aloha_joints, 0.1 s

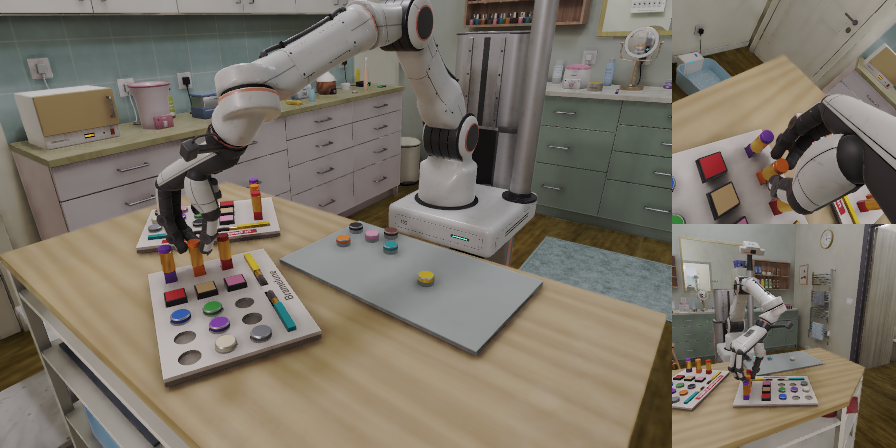R joints 0 35 72 -63 81 68, 749 -133 81, 0 -1 -100, 20 -98 1, 20, tips 21 48 176, 35 90 178, 8 87 176, -14 61 79, -31 60 72. Torso joints 423. Base. Camera 1120 524 421, -69 -60 -40, -65 76 -3
[0.006, 0.616, 1.265, -1.104, 1.421, 1.195, 0.14, 0.021, 0.048, 0.176, 0.035, 0.090, 0.178, 0.008, 0.087, 0.176, -0.014, 0.061, 0.079, -0.031, 0.060, 0.072, 0.423, 0.000, 0.000, 0.000]

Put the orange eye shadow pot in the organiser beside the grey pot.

[0.005, 0.593, 1.244, -1.104, 1.469, 1.141, 0.23, 0.021, 0.040, 0.177, 0.034, 0.094, 0.178, 0.008, 0.093, 0.177, -0.014, 0.059, 0.087, -0.031, 0.057, 0.078, 0.423, 0.000, 0.000, 0.000]
